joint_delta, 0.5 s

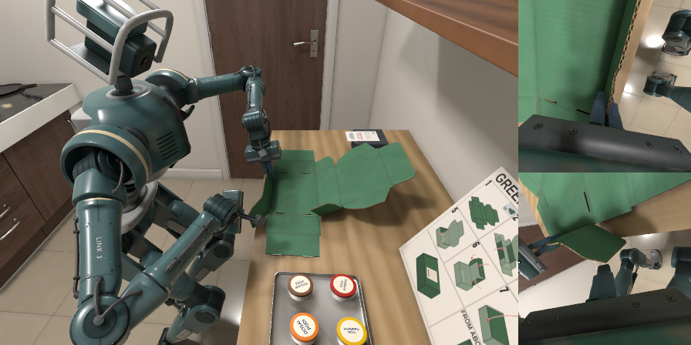R joints 30 62 -49 136 83 -54 61, 308 -89 818, 6 72 -69, -5 -69 -73, 0. L joints 88 38 -98 124 72 -81 -5, 388 101 814, 20 -3 -98, -98 4 -20, 3. Torso joints 290. Base. Camera 453 -740 1417, -10 82 -57, 100 8 -6

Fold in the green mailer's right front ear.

R534476518403562474436500 L500499500499500499500497 B500500500
